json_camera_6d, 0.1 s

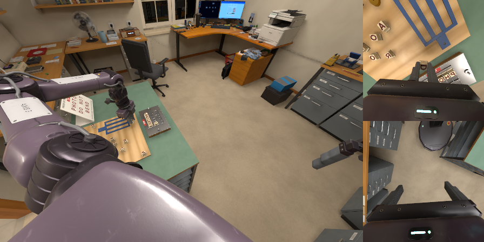R 371 126 261, 0 64 77, -82 -44 37, 110. L -312 -5 755, 0 64 77, 22 -75 62, 18. Base. Head 35 50. Camera 661, 0 -64 -77
{"right": {"position": [0.371, 0.126, 0.261], "rotation": [-0.575, 0.627, -0.526, -0.818, -0.441, 0.369], "gripper": 0.110}, "left": {"position": [-0.312, -0.005, 0.755], "rotation": [-0.975, -0.172, 0.143, 0.224, -0.749, 0.624], "gripper": 0.018}, "base": [0.000, 0.000, 0.000], "head": [0.612, 0.873]}

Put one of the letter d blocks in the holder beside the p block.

{"right": {"position": [0.371, 0.126, 0.262], "rotation": [-0.575, 0.628, -0.525, -0.818, -0.442, 0.369], "gripper": 0.110}, "left": {"position": [-0.270, -0.046, 0.787], "rotation": [-0.815, -0.447, 0.369, 0.580, -0.630, 0.517], "gripper": 0.010}, "base": [0.000, 0.000, 0.000], "head": [0.610, 0.873]}
